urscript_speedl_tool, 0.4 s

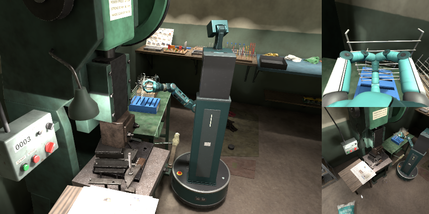R -132 731 1717, -99 -1 17, 15 33 93, 0, tips 0 -7 136, 7 4 137, -9 5 136. Base. Camera 1754, 1 47 88, 100 -3 0

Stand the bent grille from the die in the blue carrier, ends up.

speedl(in_tool([-0.014, 0.061, 0.037, -0.18, -0.16, 0.40]), a=5)
rq_move(255)
set_thumb([0.000, 0.000, 0.000])
set_index([0.000, 0.000, 0.000])
set_middle([0.000, 0.000, 0.000])
set_base([0.000, 0.000, 0.000])
